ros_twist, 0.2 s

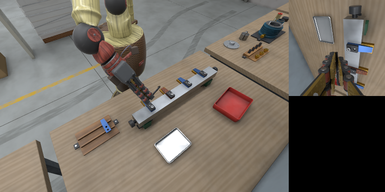R 533 -395 1076, 54 22 -81, -82 33 -46, 5. Base. Camera 720 -649 1501, -37 48 -80, 81 59 -3

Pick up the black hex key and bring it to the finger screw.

twist: {linear: {x: 0.185, y: 0.190, z: -0.009}, angular: {x: -0.94, y: -0.40, z: 0.85}}
gripper: {position: 0.000}
cmd_vel: {linear: {x: 0.000, y: 0.000}, angular: {z: 0.00}}
